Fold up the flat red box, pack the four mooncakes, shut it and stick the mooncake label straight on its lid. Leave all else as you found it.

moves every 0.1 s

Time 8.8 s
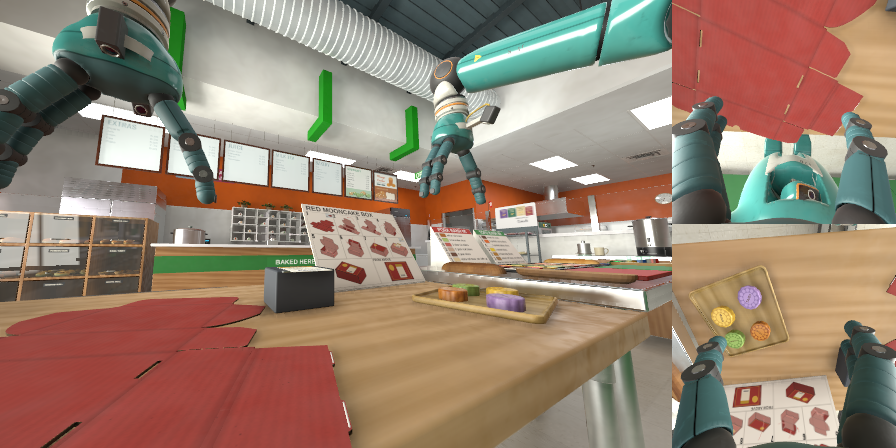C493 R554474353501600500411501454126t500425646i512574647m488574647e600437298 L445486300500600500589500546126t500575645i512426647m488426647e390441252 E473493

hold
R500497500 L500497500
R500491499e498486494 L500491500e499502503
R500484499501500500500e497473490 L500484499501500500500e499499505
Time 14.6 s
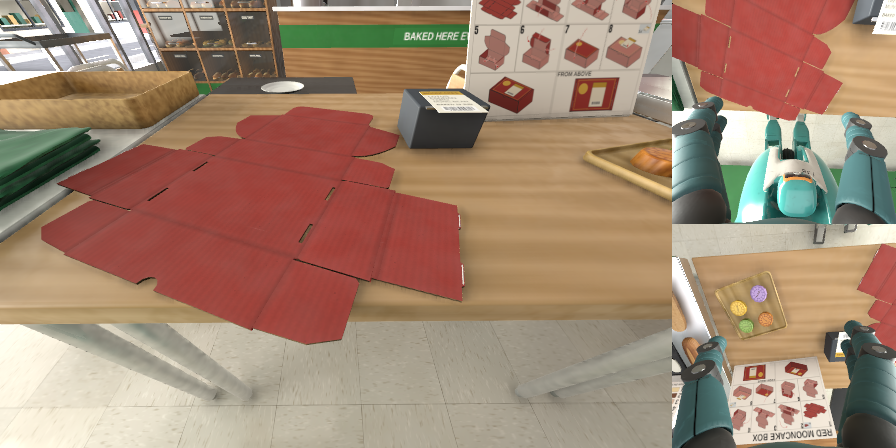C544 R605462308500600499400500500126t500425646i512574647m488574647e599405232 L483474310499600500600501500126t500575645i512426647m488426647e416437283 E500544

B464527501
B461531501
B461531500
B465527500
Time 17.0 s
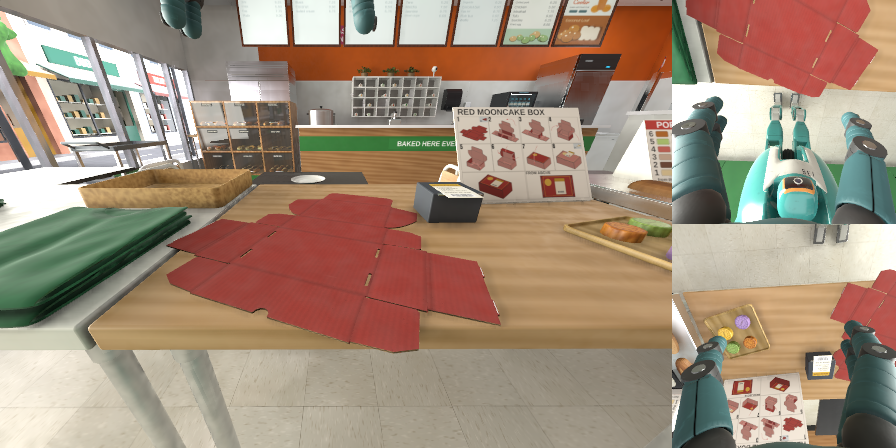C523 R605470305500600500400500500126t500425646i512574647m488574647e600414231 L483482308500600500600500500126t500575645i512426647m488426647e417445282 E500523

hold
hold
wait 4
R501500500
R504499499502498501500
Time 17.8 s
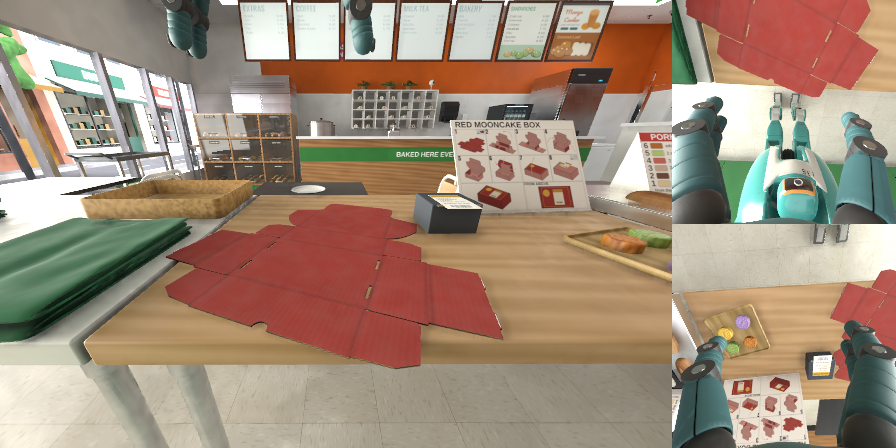C522 R605470305500600500400500500126t500425646i512574647m488574647e600414231 L483483308500600500600500500126t500575645i512426647m488426647e417446282 E500522

R507498499503497501500
R510497498504496502500
R512496498506494502500
R514496497508492503500
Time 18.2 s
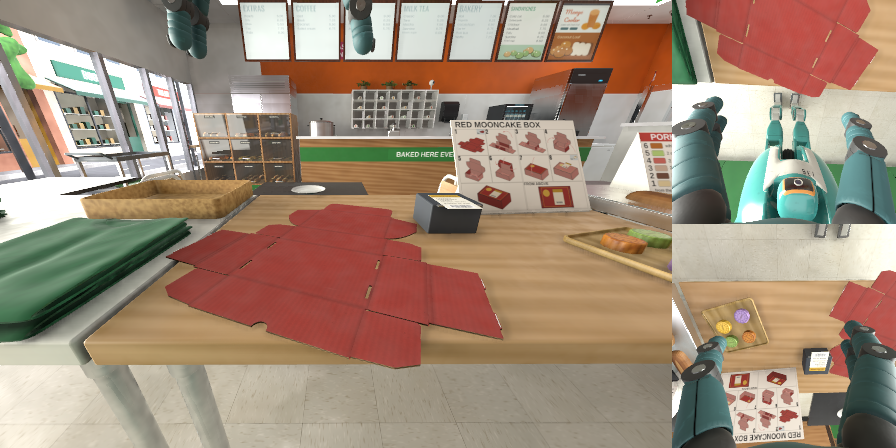C522 R609469305498600506400498493126t500425646i512574647m488574647e605416227 L483483308500600500600500500126t500575645i512426647m488426647e417446282 E500522

R515497498509491503500
R516499498510489503500
R515500499511488503500
R513501501513486503500
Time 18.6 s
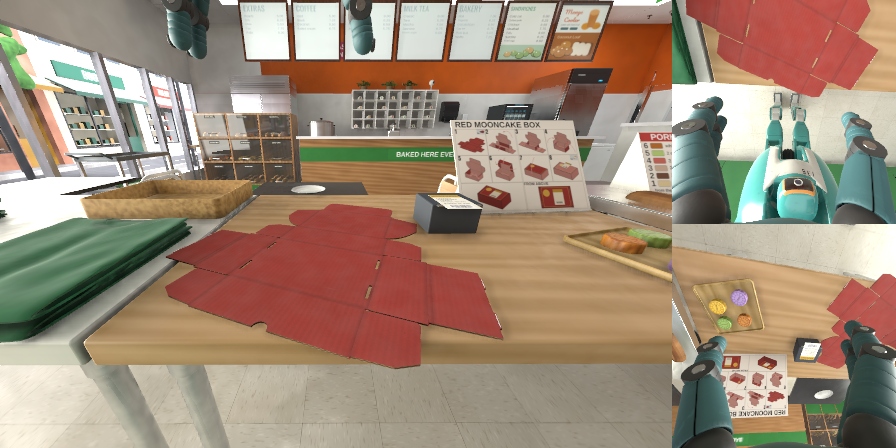C522 R615468304491597521403496477126t500425646i512574647m488574647e615422219 L483483308500600500600500500126t500575645i512426647m488426647e417446282 E500522

R511504504514484503500
R508506507515483503500
R503507510516482502500e523533491
R496508514518480501500e521536495
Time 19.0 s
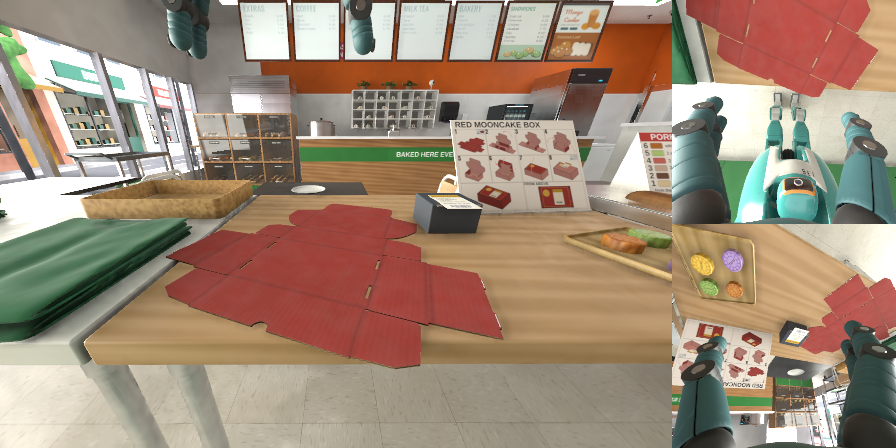C522 R618470308479590538412500452126t500425646i512574647m488574647e626436213 L483483308500600500600500500126t500575645i512426647m488426647e417446282 E500522

R489508519519479501500
R482508522520478500500e518546508
R478514524519477497500e515551515
R477531525515477493500e510551524
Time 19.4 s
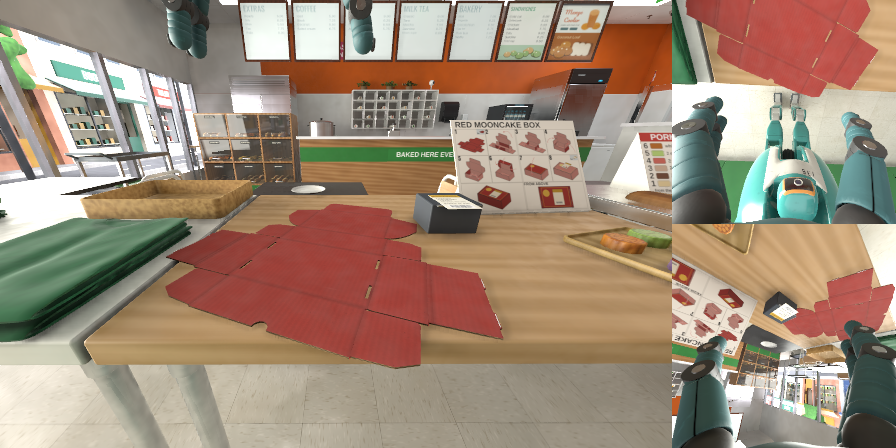C522 R611474317464577553434519428126t500425646i512574647m488574647e634455216 L483482308500600500600500500126t500575645i512426647m488426647e417446283 E500522

R479557521506477487500e504549528 Le500501501
R479578514497477482500e498545532
R479585508493478478500e493539532
R476584504491477477500
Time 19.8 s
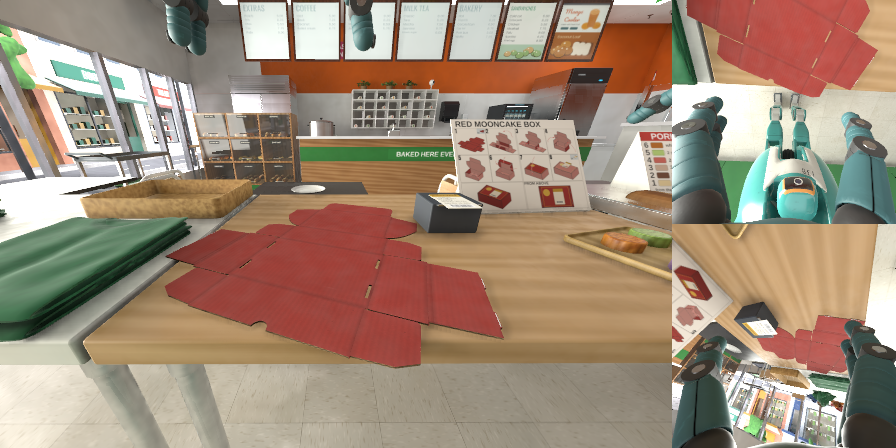C522 R602505324468586540469531410126t500425646i512574647m488574647e633475229 L483482308500600500600500500126t500575645i512426647m488426647e417446282 E500522

R471577501491475476500
R468568501493473476500
R466556502495472477500
R462545505497471478500
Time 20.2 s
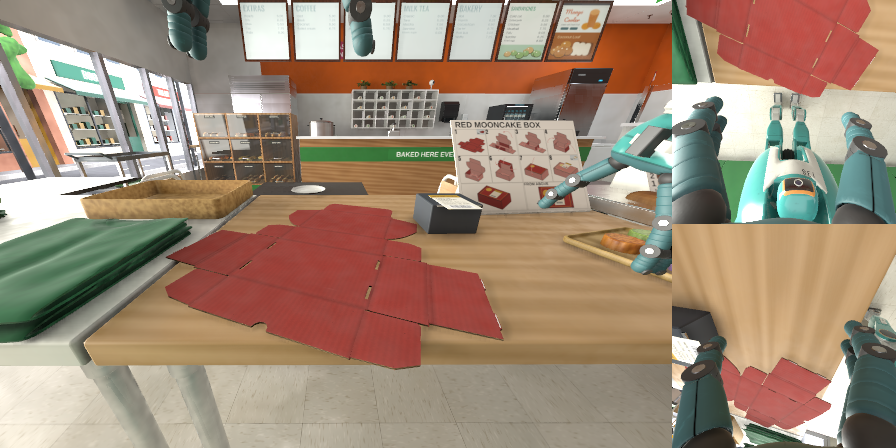C522 R588535325489597521517523404126t500425646i512574647m488574647e626487244 L483483308500600500600500500126t500575645i512426647m488426647e417446282 E500522

R457532511501471479500e474514536
R452518519506472481500e472508536
R449505525510473483500e470503535
R448496526512475486500e469499532 L500500500
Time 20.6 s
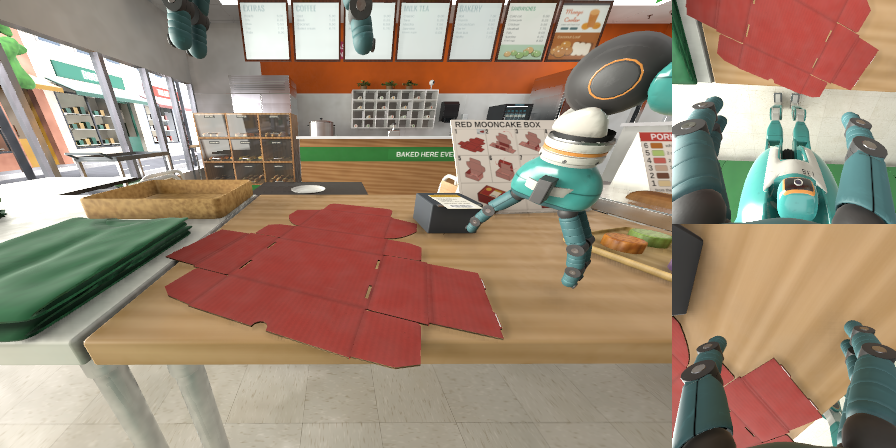C522 R569544333508596527561517422126t500425646i512574647m488574647e614491260 L483483308500600500600500500126t500575645i512426647m488426647e417446282 E500522

R449491524512477488500e471496529
R453489521511479489500e473494525
R457489517510482490500e475494521
R463486514510485491500e479492516
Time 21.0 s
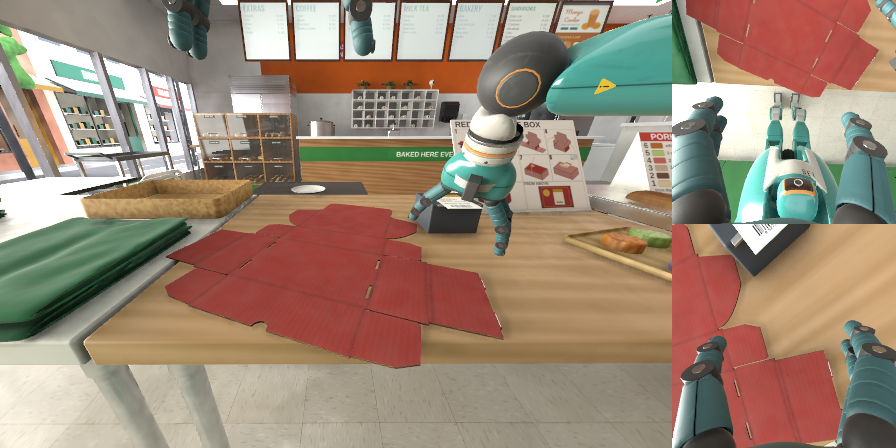C522 R548539343513588546585515449126t500425646i512574647m488574647e601489272 L483483308500600500600500500126t500575645i512426647m488426647e417446282 E500522

R469489510509487493500e482494513
R475491507507490494500e487495510
R482494505505493496500e490496507
R490496503502495498500
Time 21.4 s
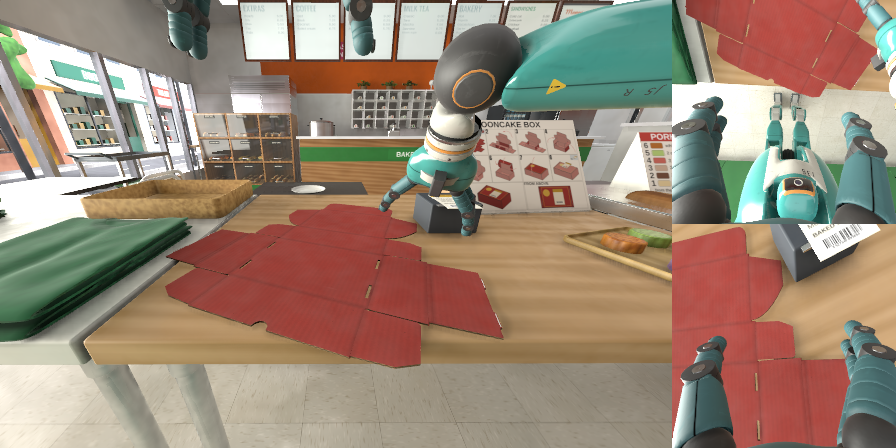C522 R537535347513581557593511464126t500425646i512574647m488574647e595487276 L483483308500600500600500500126t500575645i512426647m488426647e417446282 E500522

R496497501501498499500
hold
hold
hold
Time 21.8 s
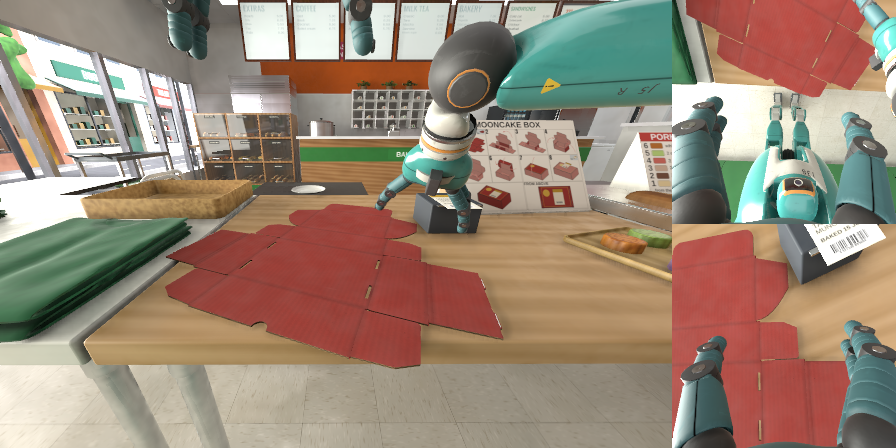C522 R536534347513580558593510466126t500425646i512574647m488574647e594486277 L483483308500600500600500500126t500575645i512426647m488426647e417446282 E500522

L493514518505502498500e490498496
L485528536510505497500e481506496
L480534544511506496500e479517498
L481535544511506496500
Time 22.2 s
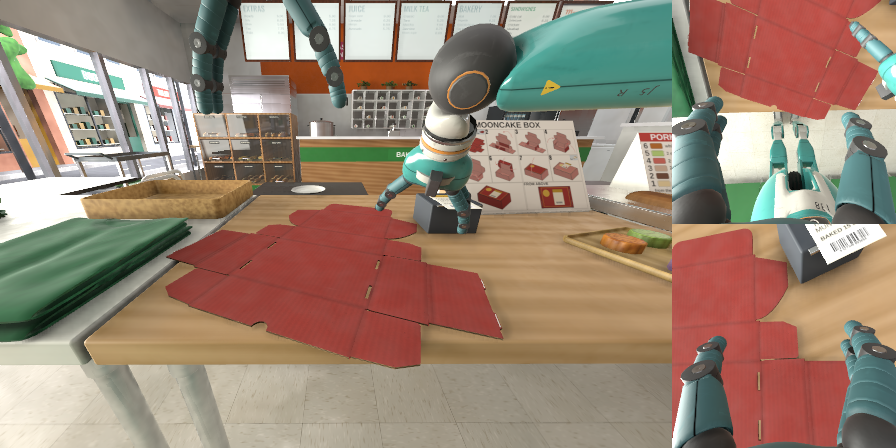C522 R536534347513581558593510466126t500425646i512574647m488574647e594486277 L477494323505599513600496493126t500575645i512426647m488426647e411449281 E500522

L482533545512505496500
L483534543512505496500e484528499
L482534543512506496500
L482533544512506495500
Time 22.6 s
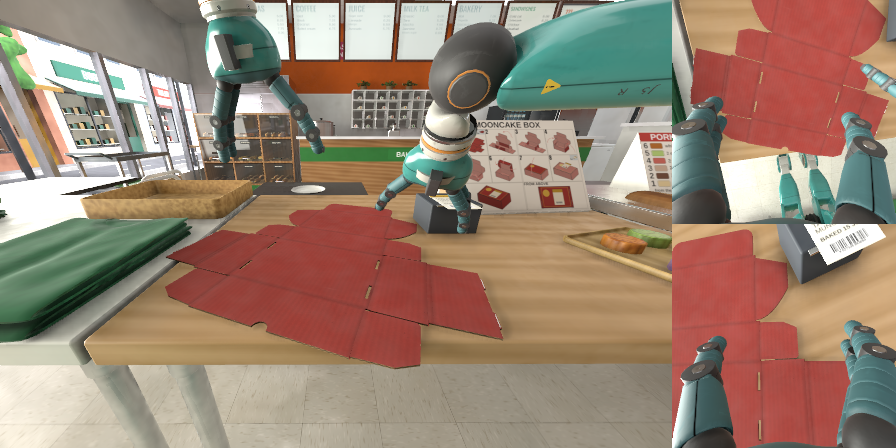C522 R536534347513580558593510466126t500425646i512574647m488574647e594486277 L470509343513595529598492483126t500575645i512426647m488426647e404461281 E500522

L482534544512505495500
L482534543512505496500
L482534543512506496500
L483534543512506496500
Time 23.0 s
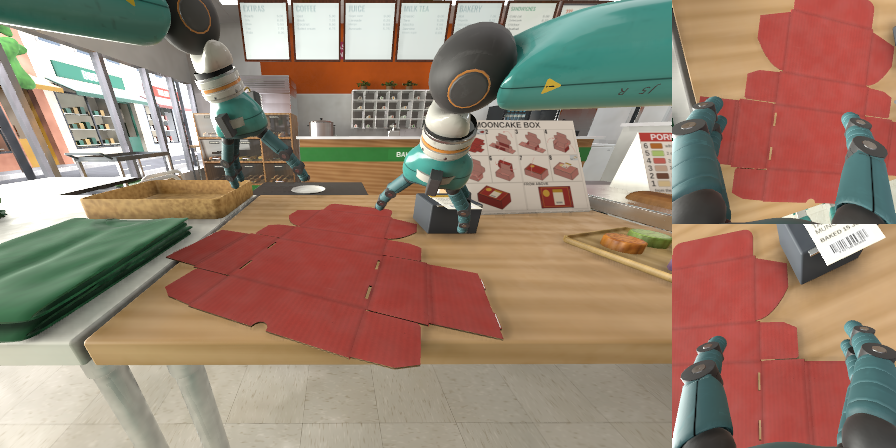C522 R536534347513580558593510466126t500425646i512574647m488574647e594486277 L462524362521588543596490473126t500575645i512426647m488426647e401472280 E500522

L483535544512505496500
L484532541512505496500
L490520525508503497500
L497506508
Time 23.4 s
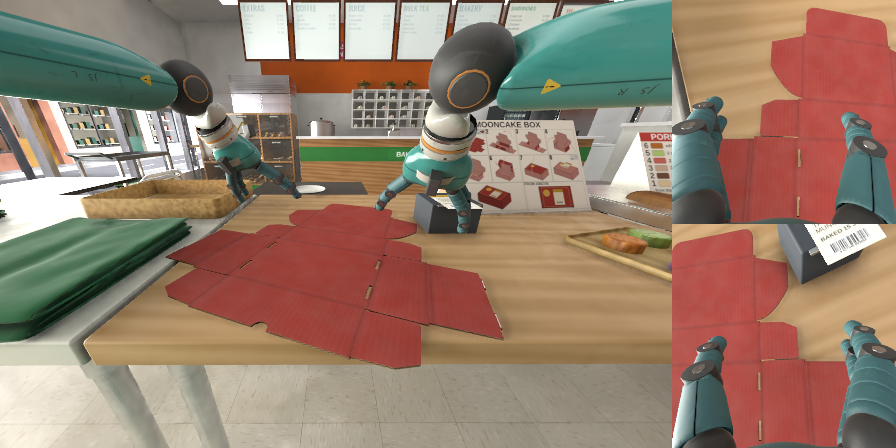C522 R536534347513580558593510466126t500425646i512574647m488574647e594486277 L457534376528581552593490466126t500575645i512426647m488426647e403482281 E500522

L501499501
hold
R500504500 L500503500
R498515500 L497516499
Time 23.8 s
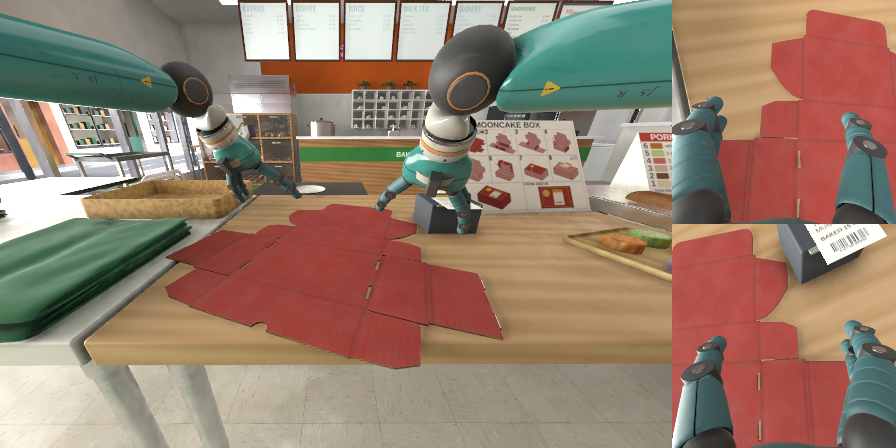C522 R535535347513580558593510466126t500425646i512574647m488574647e594486277 L457535376528580553593490466126t500575645i512426647m488426647e403482281 E500522

R496527499500499501500 L495530497
R496531499 L494535496
R497527499 L495529497
R497521498 L497523497
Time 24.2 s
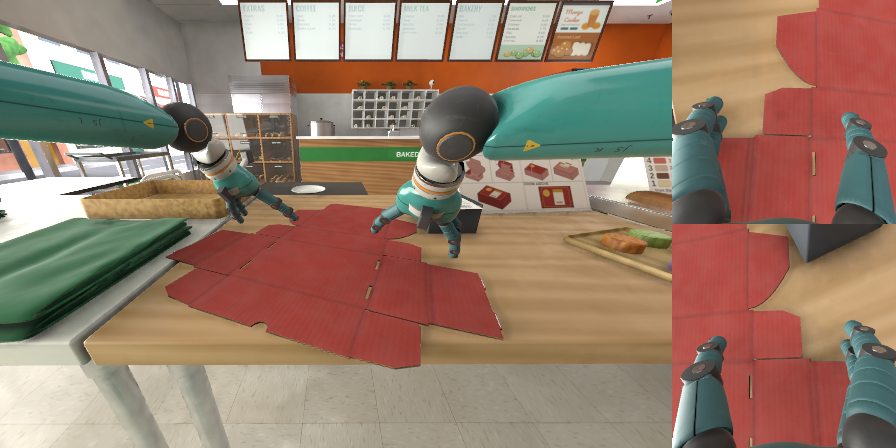C522 R534548346511581558594511467126t500425646i512574647m488574647e593493276 L454549374528580552593490466126t500575645i512426647m488426647e403489279 E500522

R499516497 L499517497
R499509498 L500508498
hold
hold
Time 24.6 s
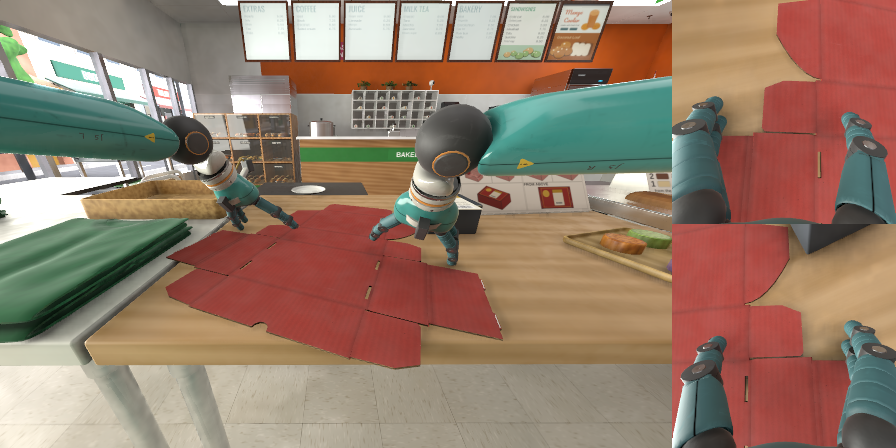C522 R533550346512580559594510467126t500425646i512574647m488574646e592495276 L454552374528580553593490466126t500575645i512426647m488426646e403491279 E500522

hold
R500504493 L498502492499499500500
R500503488500498501500 L496503484499497499500
R501503486500496502500 L496502477500495499500
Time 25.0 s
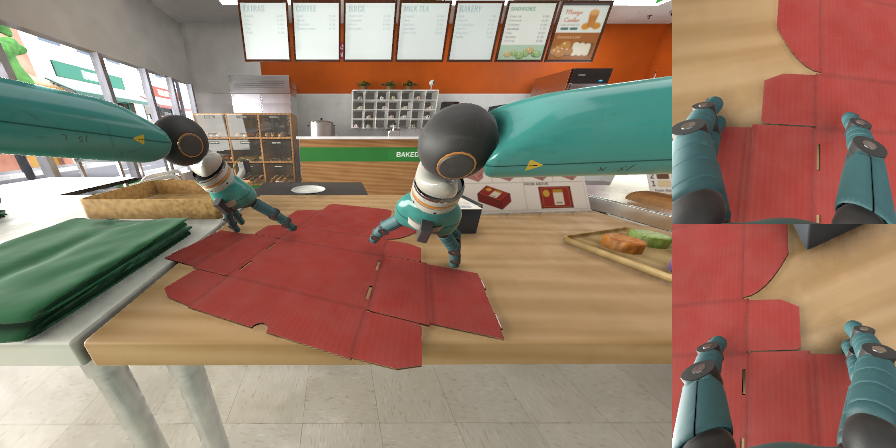C522 R533550343511580559595510469126t500425646i512574647m488575646e593495275 L453552369526580554594490468126t500575645i512426647m488424646e399490277 E500522

R504503487500495502500 L497502471499494499500m500502501
R506503486499494502500 L499502466499492499500
R506503484499492502500 L499501462499491499500m500503501
R506503484500492502500 L500501460499491499500m500504502
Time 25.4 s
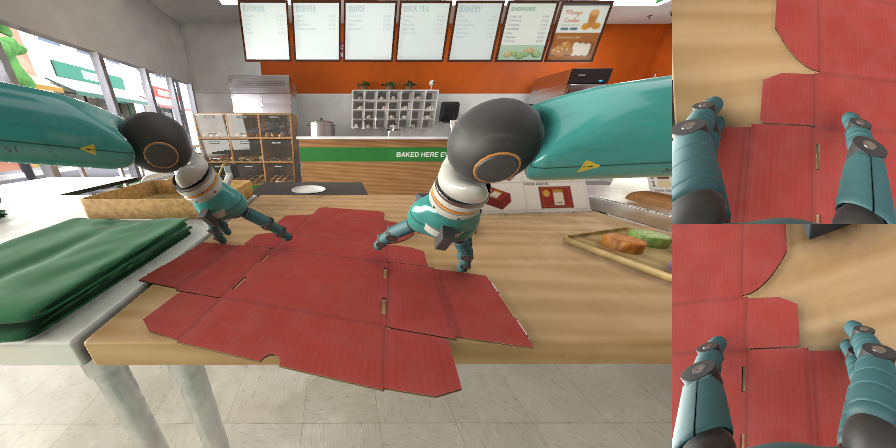C522 R535550338504580559597510480126t500425646i512574647m488573647e599494272 L453552354520580556597491478126t500575645i512426647m488424646e390490271 E500522

R506503484500492502500 L500501461499490499500
R506504485499492501500 L500501461499490499500m500504502
R505504485499492502500 L500501461499491499500
R505503485499493502500 L501502464499492499500m500504501
